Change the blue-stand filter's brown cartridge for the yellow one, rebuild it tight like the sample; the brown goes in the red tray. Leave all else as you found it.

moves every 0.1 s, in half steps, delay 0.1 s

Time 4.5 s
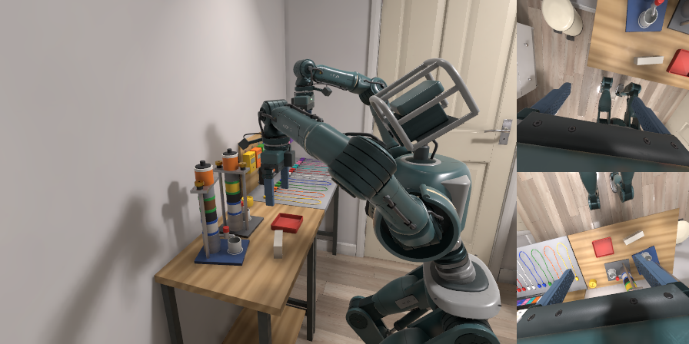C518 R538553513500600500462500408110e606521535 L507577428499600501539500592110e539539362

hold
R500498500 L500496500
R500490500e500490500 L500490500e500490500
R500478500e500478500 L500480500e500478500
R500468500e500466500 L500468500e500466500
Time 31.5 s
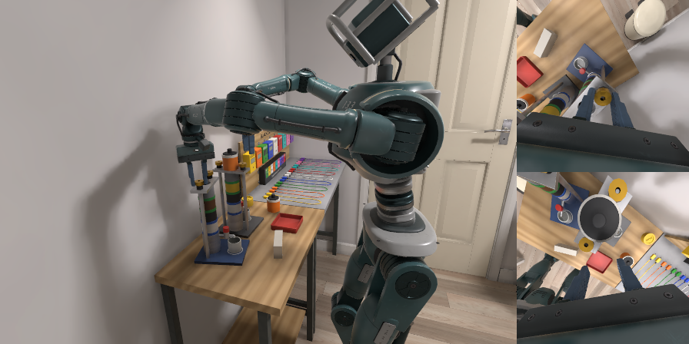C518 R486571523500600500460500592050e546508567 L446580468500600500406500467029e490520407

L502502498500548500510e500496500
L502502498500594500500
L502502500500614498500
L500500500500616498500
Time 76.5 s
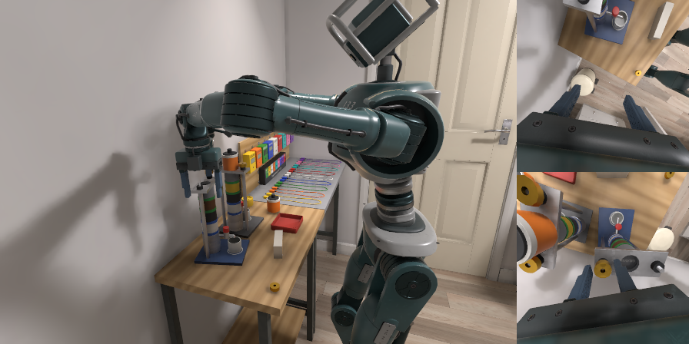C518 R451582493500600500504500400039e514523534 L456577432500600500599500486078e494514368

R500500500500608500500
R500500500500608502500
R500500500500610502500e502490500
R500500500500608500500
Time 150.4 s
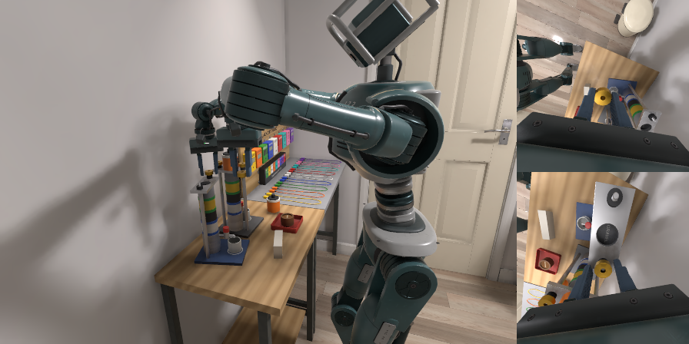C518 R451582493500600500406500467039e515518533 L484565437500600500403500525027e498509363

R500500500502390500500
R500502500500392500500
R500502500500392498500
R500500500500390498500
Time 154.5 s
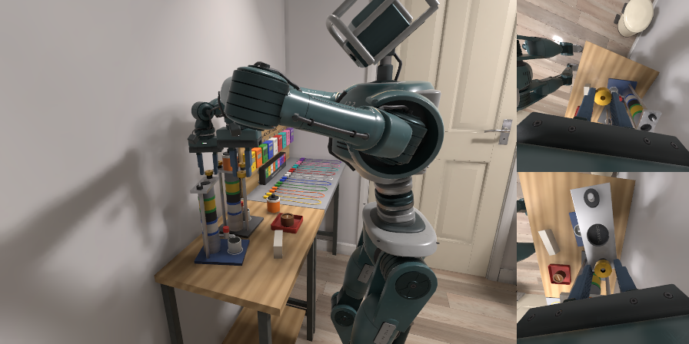C518 R451582493500600500400500496039e515516532 L484565437500600500403500525027e498510363

R500502500502392500500
R500500500500390498500
R500500500500392498500e500502500
R500500502502392500500
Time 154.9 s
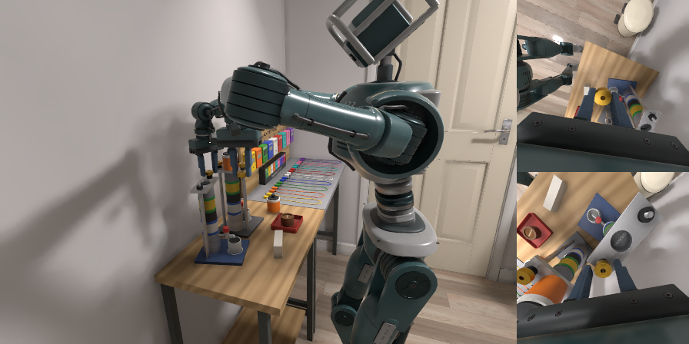C518 R451582493500600500433500426039e515519533 L484565437500600500403500525027e498510363

R500498500500390500500
R502500500500390500500
R500500500500392500500
R500500500502404500479
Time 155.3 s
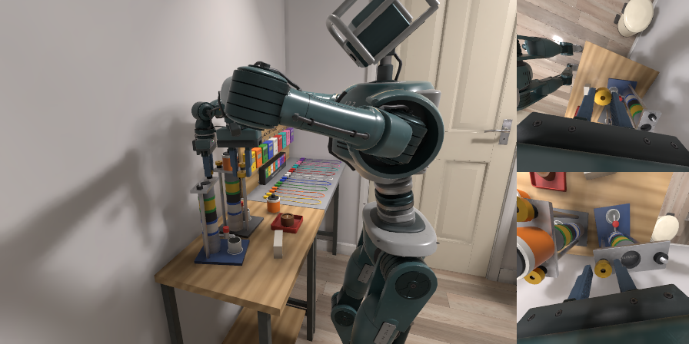C518 R451582493500600500506500400039e515520534 L483565437500600500403500525027e498509363

R500502500502478500500
R500500500500560500500
R500500500498602500500
R500500500498608500500e499488496
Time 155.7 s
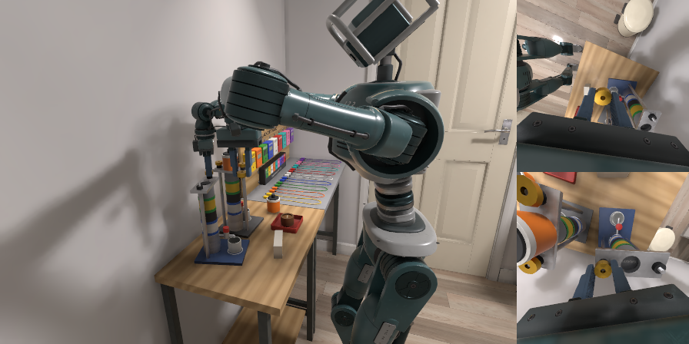C518 R451582493500600500504500400028e514521534 L483565437500600500403500525027e498509363

R500500500500608500500
R500500500500610500500
R500500500500610502500
R500500502500610502500
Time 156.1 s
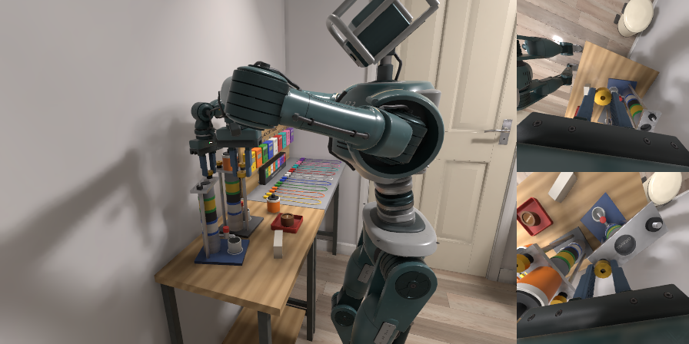C518 R451582493500600500432500427028e514519533 L483565437500600500403500525027e498509363

R500500502498610502500
R500500502498610502500e502486498
R500498502498610500500
R500498502500608500500
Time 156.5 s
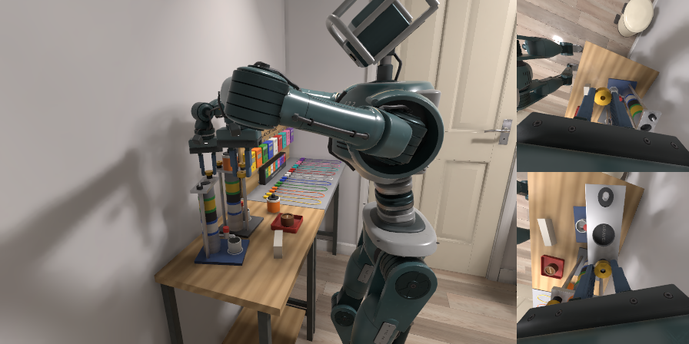C518 R451583492500600500400500498028e515517532 L483565437500600500403500525027e498510363

R500498502500608500500
R502498502500610500500
R502498502500610500500e503482493
R502498502500602500500
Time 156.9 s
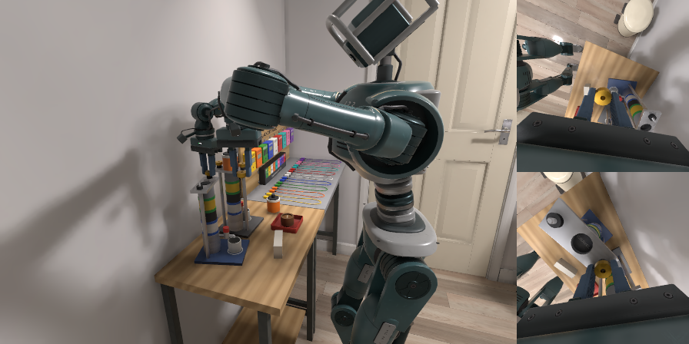C518 R451583493500600500428500570028e515515531 L483565437500600500403500525027e498510363

R502498502500564500500
R502498502500526500500
hold
hold
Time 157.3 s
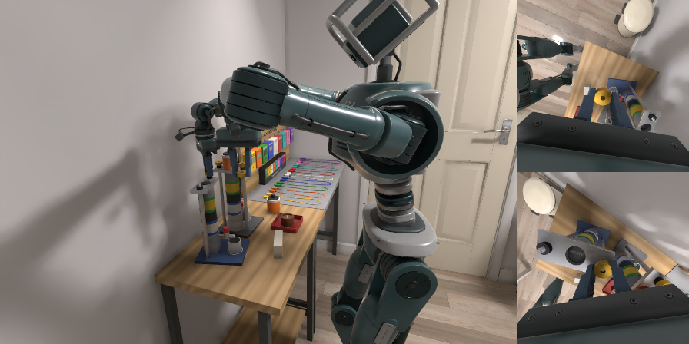C518 R451583493500600500461500592028e515513530 L483565437500600500403500525027e498510363

R502498502500454500511
R502498502502410500500
R502498500502390500500
R502500498500390500500
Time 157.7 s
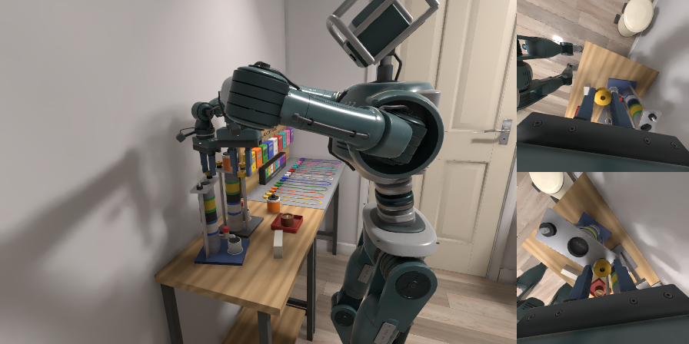C518 R451582493500600500427499569039e515514531 L484565438500600500403500525027e498510363

R500502500500390498500
R500502502500392500500
R500500500500392500500e498506502
R500500500500390500500
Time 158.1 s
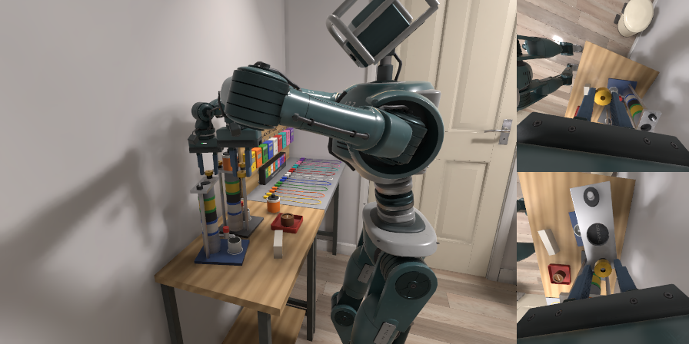C518 R451583493500600500400500496039e515517533 L484565437500600500403500525027e498510363

R500500498502390500500
R500500500502390500500
R500500500500390498500
R500500502500392498500
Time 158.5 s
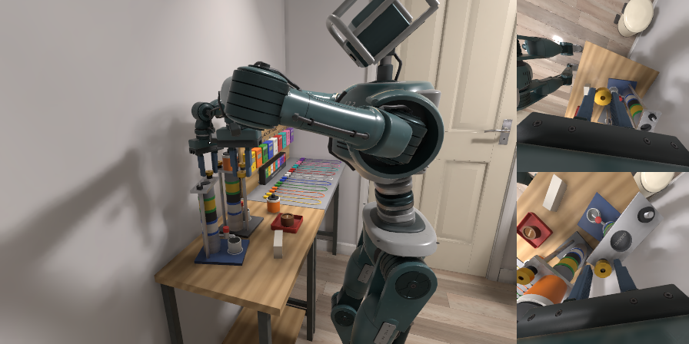C518 R451582493500600500433500425039e515519533 L484565437500600500403500525027e498510363

R500500500500392500500e498504500
R500500500502392500500
R500500500502392500500
R500500498500406500479
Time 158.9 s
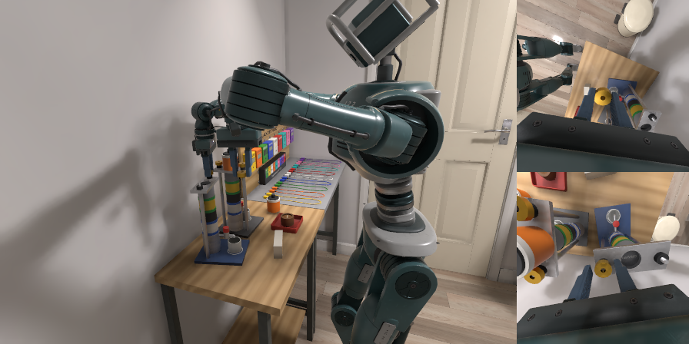C518 R451582493500600500506500400039e514520534 L484565437500600500403500525027e498509363

R500502500500480500500
R500500500500564500500
R500500500500606500500
R500500500500614500500e504486497
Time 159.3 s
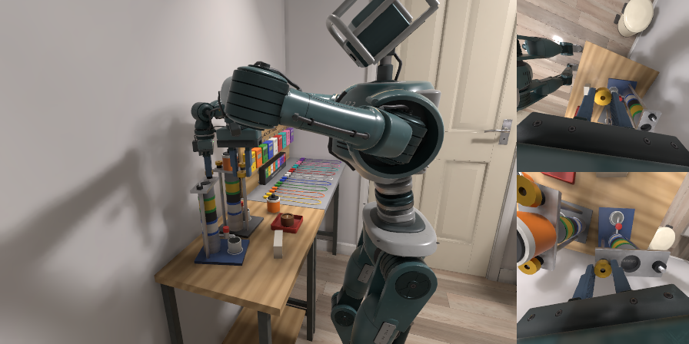C518 R451582493500600500502500400029e514521534 L484565437500600500403500525027e498509363

R500500500498614500500
R500500500498614502500
R500500500500616502500
R500500500500616502500
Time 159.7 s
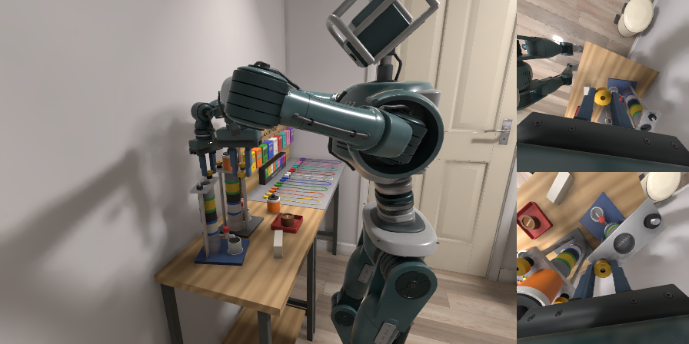C518 R451583493500600500428500431029e514519533 L483565437500600500403500525027e498509363

R500500500498614502500e502486498
R500500500498614502500
R500498500498616502500
R500498500500616500500
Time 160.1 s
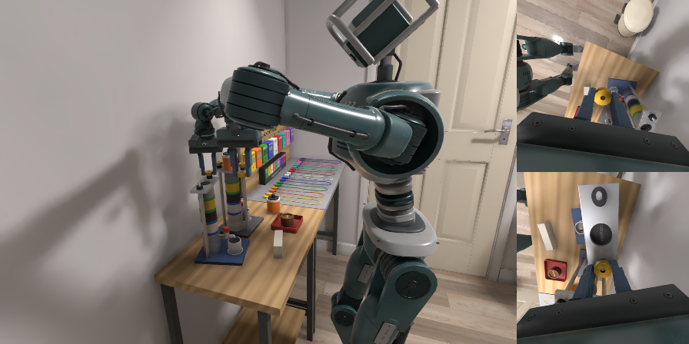C518 R451583493500600500400500506029e515517532 L484565437500600500403500525027e498510363

R500498500500616500500
R500498500500608502500
R500498500500570502500
hold
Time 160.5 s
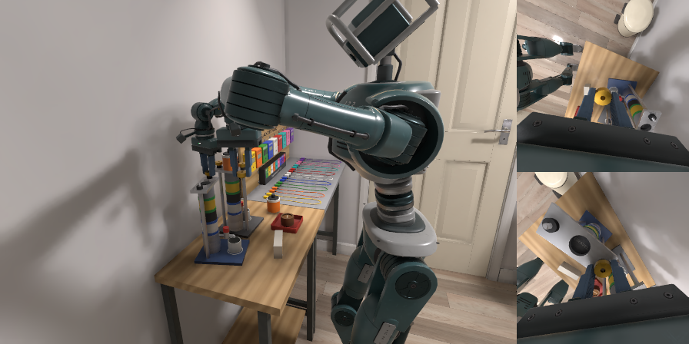C518 R451583493500600500433500574029e515515531 L483565437500600500403500525027e498510363

R500500500500508500500
Re502494498
hold
hold
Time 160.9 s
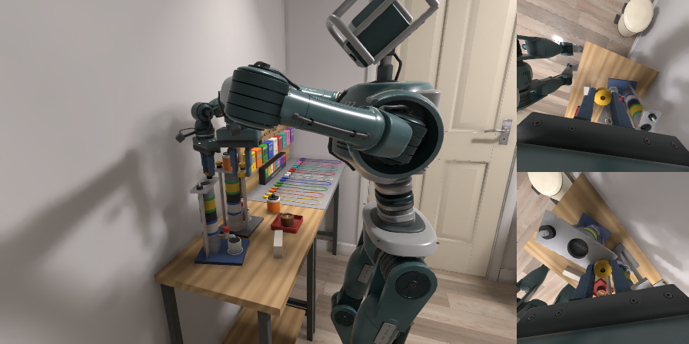C518 R451583493500600500437500578029e515514531 L484565437500600500403500525027e498510363

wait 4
R500502500
hold
hold
R500502500500530500500
R500502500500554500500
R500502500500544502500
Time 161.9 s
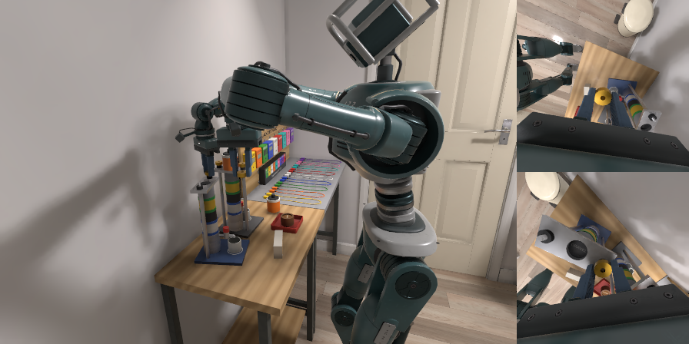C518 R451583493500600500448500585029e515514531 L484565437500600500403500525027e498510363

hold
hold
hold
R500500500500500500522
hold
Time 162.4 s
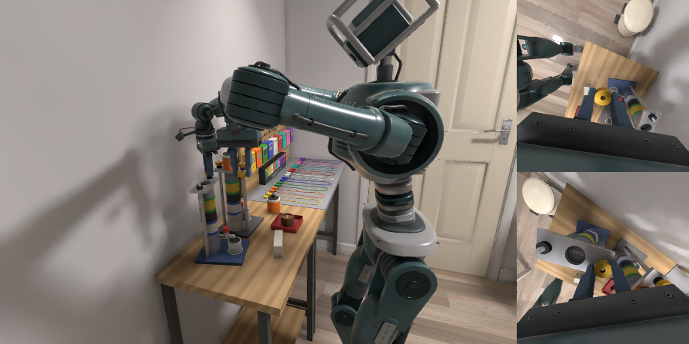C518 R451583493500600500460500592028e515513531 L484565437500600500403500525027e498510363

hold
hold
hold
hold
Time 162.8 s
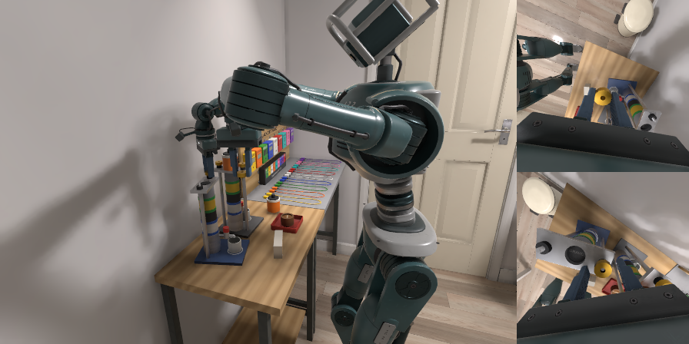C518 R451583493500600500460500592050e515513531 L484565437500600500403500525027e498510363

R500492500 L495500505500498500500
R500480500 L486502513500494500500
R503458504498496502535 L468506526498486500500
R508436511497490505500 L447510544498478500500
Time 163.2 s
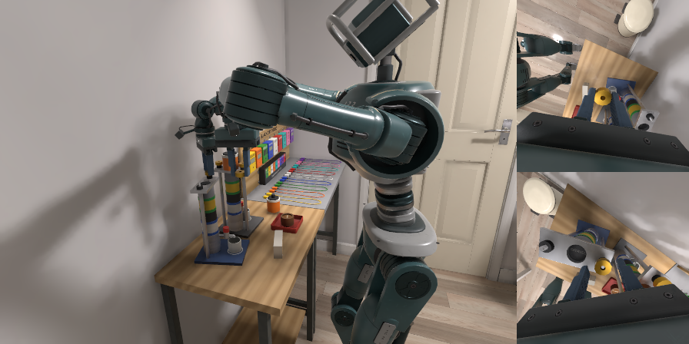C518 R451580493499600500460500592051e515513531 L481565439500600500402500522027e497510365

R523424528495484507500 L430512560500470500500
R542430549494480509500 L419512568500466502500
R557446567494478511500e572464593 L415516570500464502500
R565464578492476512500e581478597 L416518572500464502500
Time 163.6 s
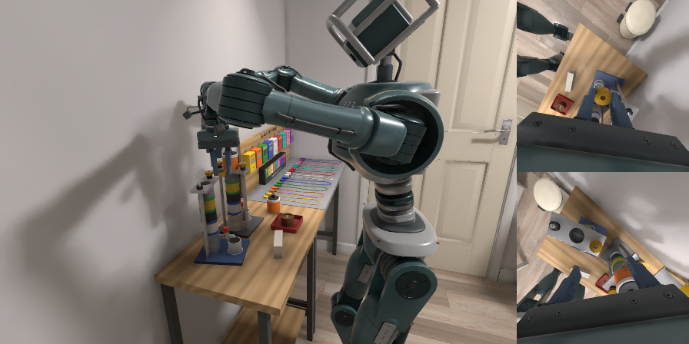C518 R457565500493600496449500586085e523505541 L466568451501600499400501500027e492511379

R570480583492476512500 L415524570500464502500
R570494583492476510500 L422532565500466502500
R570506581492476510500 L440536550500472502500
R572516580491476508500 L463536529500482502500
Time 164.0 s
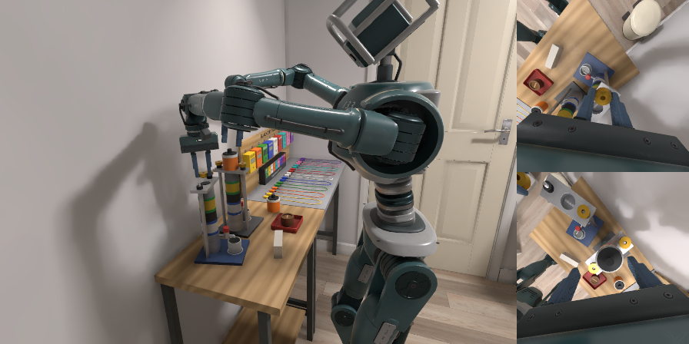C518 R472561518486598488435500576085e541504562 L450573465501600499403501475027e490517400

R571526578489478508500 L484530511500490502500
R569536577489478508500 L494522503e502506502
R565546576489476508500 L498514500
R562554572489476508500 L498518500500500500500
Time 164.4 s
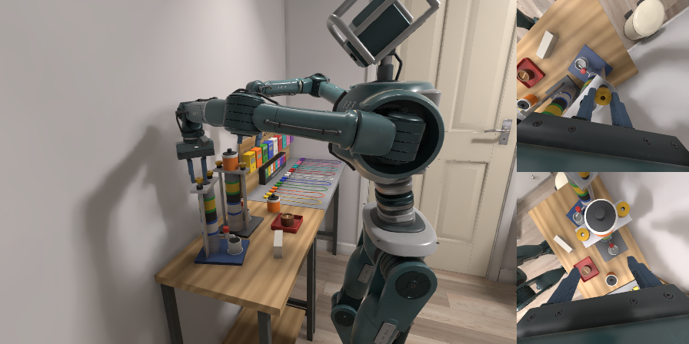C518 R487567534482596478423500563085e562514577 L446578468500600500405500469027e490521407

R557564567489476506500
R554572563489476506500 L500520500
R547580557489476506500
R541590547489476506500
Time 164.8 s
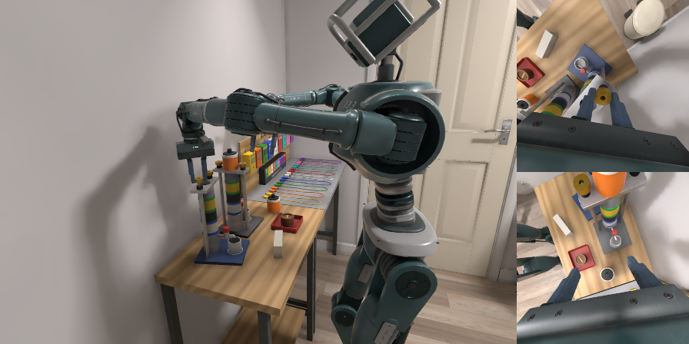C518 R499581548481592467413500549085e581527583 L446578468499600500405499468027e490521407

R533598539489476504500
R528604531489476504500
R520608523487476504500
R513608516487476504500
